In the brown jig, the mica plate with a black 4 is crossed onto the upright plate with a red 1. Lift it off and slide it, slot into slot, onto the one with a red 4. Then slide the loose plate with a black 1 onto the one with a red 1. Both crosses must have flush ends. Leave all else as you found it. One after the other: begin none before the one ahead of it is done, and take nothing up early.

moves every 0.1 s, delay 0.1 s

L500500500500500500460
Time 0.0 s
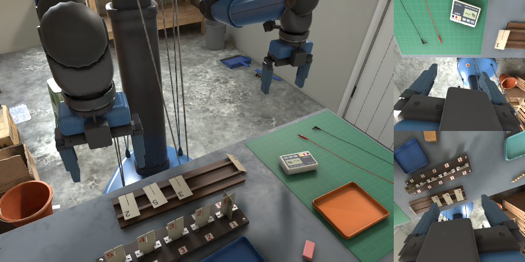C540 R465597338500600500406500466094e431557408 L557612428500600500406500466094e512577490

R493500498500501500500 L496499493498504501460
R483499495500504500500 L489498480496510502460
R471499491499507500500 L482497467494517502462
R461500487499508500500 L476497456491523503500
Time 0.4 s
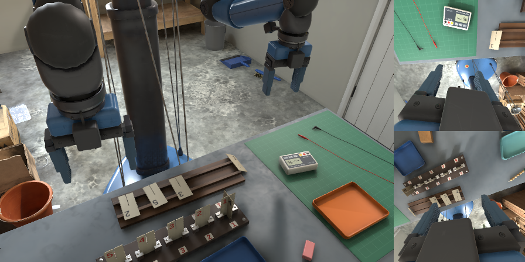C540 R460597336500600500405500470094e429557407 L554611422498600496403497476064e512577488

R455500485499509499500 L472496451490526504500
R455500485499510499500 L472495450489527505500
R459500486499510500500 L472495449489527505500
R465499489499508501500 L472495450489527505500
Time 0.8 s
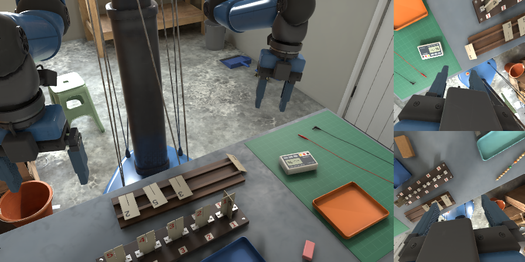C540 R441597329501600498401501484094e421558405 L543610400488598483402491516048e515576480

R474499492500506501500 L472495451489527504500
R482499494500504500500 L472495451489527504500
R490499497 L472495451489526505500
R496500499 L471495451489526505500
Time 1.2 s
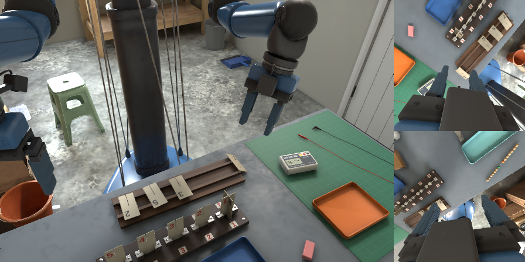C540 R431597325501600498400501492094e416557403 L531608378474594476417492555048e518572467

L473495455489525504500
L477495460490522504500
L482496470493517503500
L488497480495512502500
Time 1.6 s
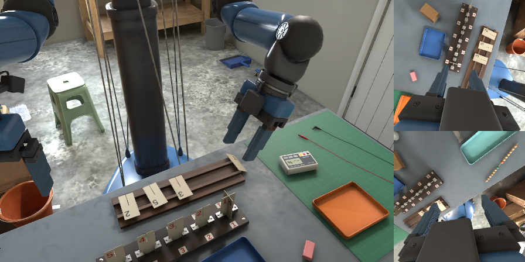C540 R430597325501600498400500492094e416557403 L520606359460588474442497581048e521565452

L494498489497507501500
L498499496
L500499500499500500500
hold
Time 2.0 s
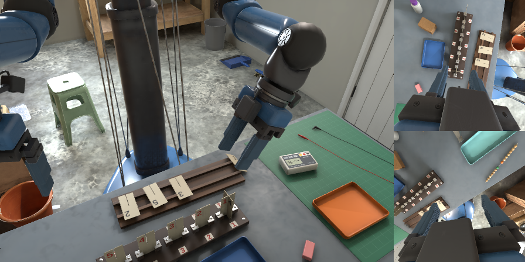C540 R430597325501600498400500492094e416557403 L518606354457587475450500586048e521561446

hold
L500500500
hold
R500504500e500505500 L500505500e500505500
R500512500e500513500 L500512500e500512500
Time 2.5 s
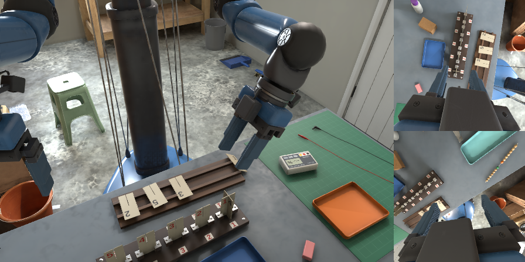C540 R430597325501600498400500492094e416557403 L518606354457587474449500586048e521561446

R500519500e500519501 L500519500e500519500
R500524500e500522501 L500524500e500521500
R500526500e500522501 L500525500e500521501
R500523500e500521501 L500523500e500521500
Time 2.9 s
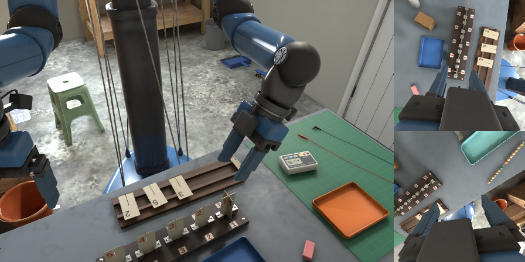C540 R430606325501600498400500492094e416564403 L518615354457587475449500586048e521568446

R500519500e500521500 L500520500e500521500
R500519501e500521500 L500520501e500521500
R500520501e500521501 L500520501e500521500
R500520500e500521500 L500520500e500520500
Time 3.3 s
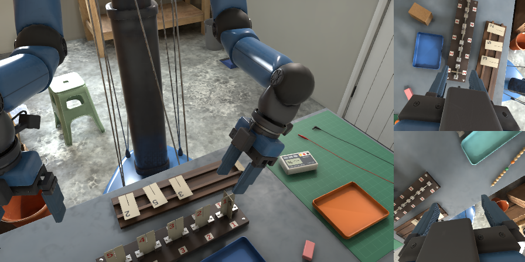C540 R430616325501600498400500492094e416573403 L518625355457587475449500586048e521578446

R500516500e500520499 L500516500e500520500
R500509500e500515499 L500509500e500516500
hold
hold
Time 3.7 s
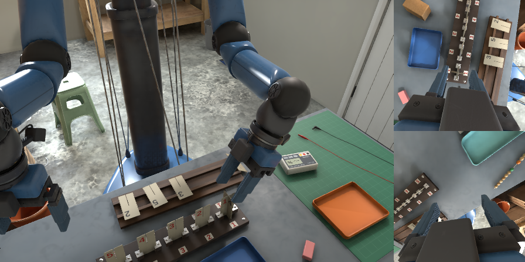C540 R430622325501600498400500492094e416582403 L518631354457587475449500586048e521586446

hold
hold
hold
L500506500
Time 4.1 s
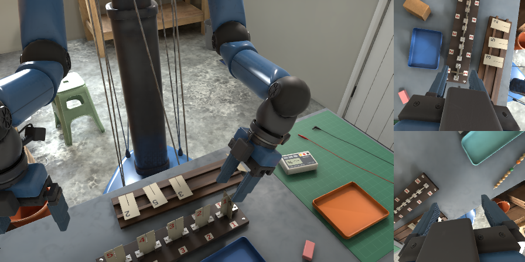C540 R430621325501600498400500492094e416582403 L518630355457587474449500586048e521586446

L500512500
L500515500
L500514500
L500511500
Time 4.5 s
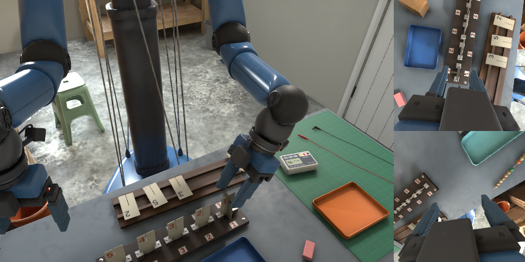C540 R430622325501600498400500492094e416582403 L518636354457587475449500586048e521586446

L500507501
L500504501
L500501500
hold
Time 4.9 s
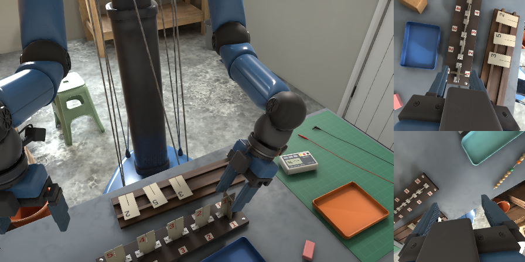C540 R430622325501600498400500492094e416582403 L518639355457587475449500586048e521586446

L500499500500500500481
hold
hold
hold
hold
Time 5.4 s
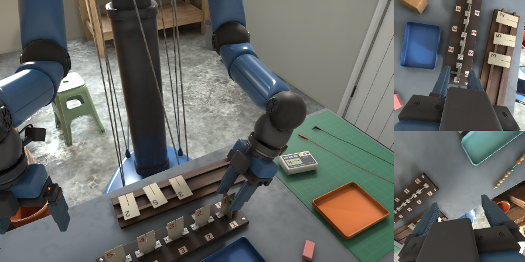C540 R430622325501600498400500492094e416582403 L518638354457587475449500586035e521586446

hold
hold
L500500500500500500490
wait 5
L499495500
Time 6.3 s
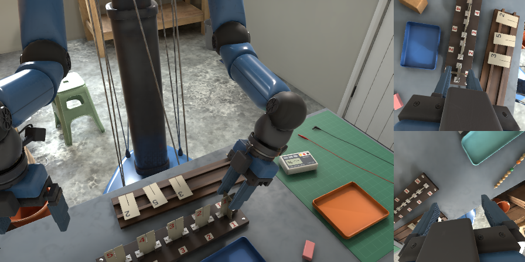C540 R430622325501600498400500492094e416582403 L518638354457587475449500586035e521586446

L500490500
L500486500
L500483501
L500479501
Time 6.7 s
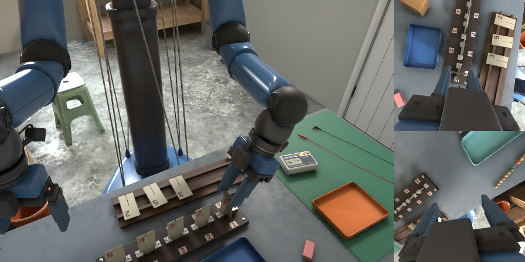C540 R430622325501600498400500492094e416582403 L518635354457587475449500586036e521586446

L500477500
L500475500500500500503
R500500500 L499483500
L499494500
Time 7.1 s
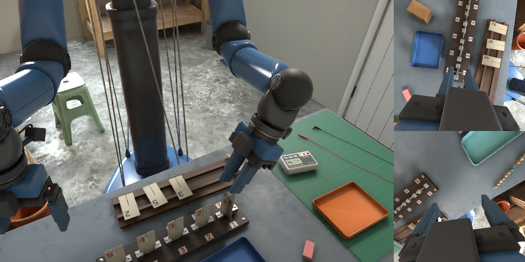C540 R430622325501600498400500492094e416582403 L518625354457587474449500586025e522586446

hold
hold
L500500500500500500519
hold
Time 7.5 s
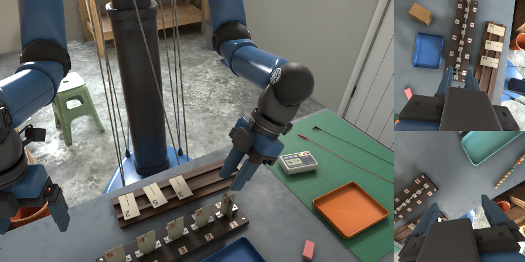C540 R430622325501600498400500492094e416582403 L518623354457587475449500586035e522586445

hold
hold
L500504500
L500511500
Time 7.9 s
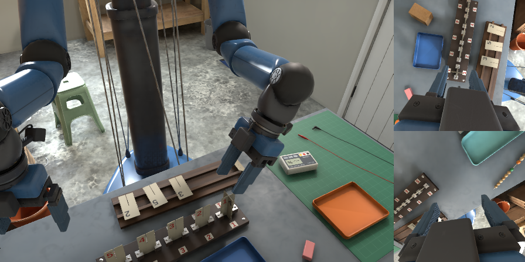C540 R430622325501600498400500492094e416582403 L518624354457587474449500586048e522586445

L500518501
L500522501
L501523501
L501522500
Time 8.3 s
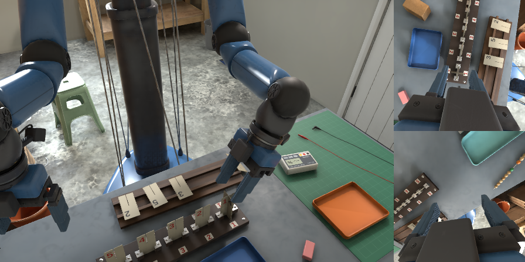C540 R430622325501600498400500492094e416582403 L518632354457587475449500586048e521586446

L500518500
L500513500
L500508500
hold
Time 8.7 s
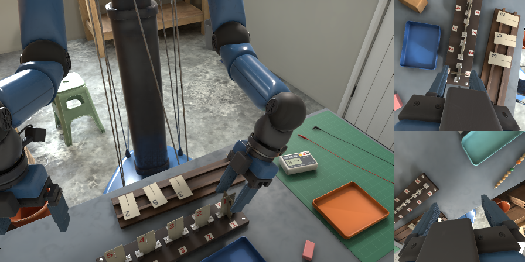C540 R430622325501600498400500492094e416582403 L518639354457587475449500586048e521586446

hold
L500500501500500500481
L500500501
hold
hold
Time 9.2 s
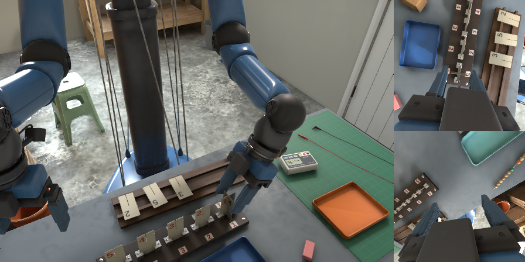C540 R430622325501600498400500492094e416582403 L518640354457587475449500586043e521586446

hold
hold
hold
L500499500500500500490
hold
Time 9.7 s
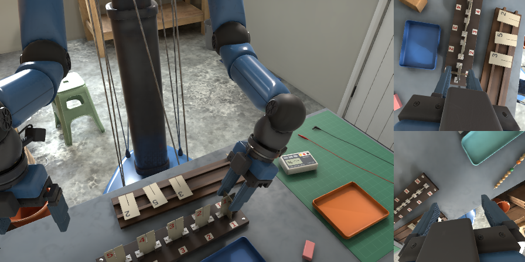C540 R430622325501600498400500492094e416582403 L518640354457587475449500586035e521586446

hold
L500495500
L500490500
L500485500
L500481500
